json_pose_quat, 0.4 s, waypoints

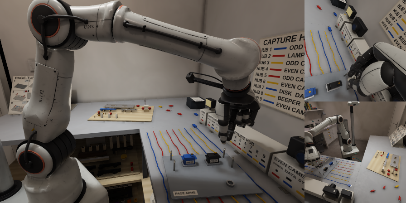R 494 -377 125, -1 1 -100, 100 6 -1, 2, tips 22 55 176, 34 77 178, 9 78 177, -14 60 80, -31 60 72. Base. Camera -17 -500 380, 71 65 -27, 67 -74 0
{"arm": {"position": [0.494, -0.377, 0.125], "rotation": [0.008, -0.684, -0.730, -0.001], "gripper": 0.002, "thumb": [0.022, 0.055, 0.176], "index": [0.034, 0.077, 0.178], "middle": [0.009, 0.078, 0.177], "ring": [-0.014, 0.060, 0.080], "little": [-0.031, 0.060, 0.072]}, "base": [0.000, 0.000, 0.000]}

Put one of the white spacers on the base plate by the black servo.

{"arm": {"position": [0.492, -0.423, 0.099], "rotation": [0.004, -0.685, -0.729, 0.002], "gripper": 0.000, "thumb": [0.022, 0.064, 0.173], "index": [0.033, 0.071, 0.175], "middle": [0.008, 0.073, 0.175], "ring": [-0.015, 0.061, 0.079], "little": [-0.031, 0.059, 0.072]}}
